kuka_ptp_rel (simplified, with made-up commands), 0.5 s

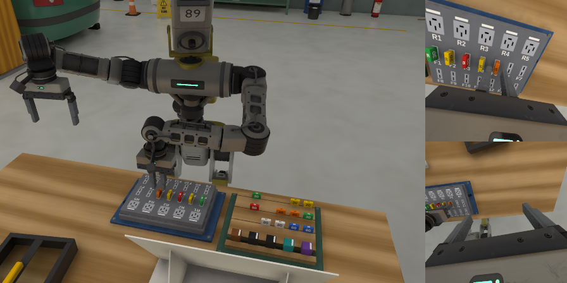R joints 128 62 -100 97 -69 111 -143, 400 -330 315, 0 0 -100, 0 -100 0, 110. L joints 79 6 -83 94 80 -96 80, 381 -51 84, 1 0 -100, -11 -99 0, 21. Torso joints 426. Base. Camera 1177 208 790, -83 -9 -55, -12 99 1

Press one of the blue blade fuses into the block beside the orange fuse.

R: PTP_REL {A1 0.03, A2 -0.06, A3 0.02, A4 -0.06, A5 0.03, A6 0.05, A7 0.01}
L: PTP_REL {A1 0.33, A2 13.07, A3 2.67, A4 8.76, A5 1.92, A6 -1.92, A7 11.16}
L: GRIP(36.9)
